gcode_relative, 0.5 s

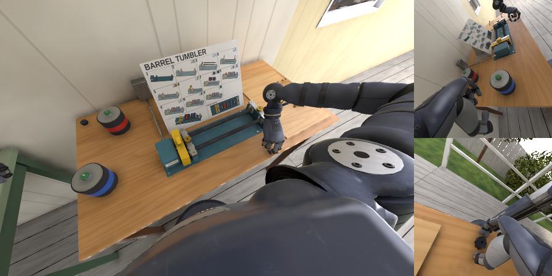R 262 -401 855, 0 0 -100, -97 25 0, 42, tips 15 18 124, 24 75 125, 6 75 125, -10 40 66, -21 39 60. L 389 402 1041, 0 0 -100, -50 87 0, 21, tips 17 -22 106, 17 -73 107, 6 -43 74, -10 -40 66, -22 -39 59. Base. Camera 111 -29 1387, 47 -22 -85, -43 -90 0

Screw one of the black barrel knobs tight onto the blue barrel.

T1 G91 G1 X0.0 Y0.0 Z0.0 A0.0 B0.0 C0.0 S32.0
T1 M100 (thumb) 0.1 5.1 -0.1
T1 M100 (index) 0.0 -4.9 -0.1
T1 M100 (middle) -0.1 -4.8 0.3
T2 G91 G1 X0.0 Y0.0 Z0.0 A0.0 B0.0 C0.0 S21.6
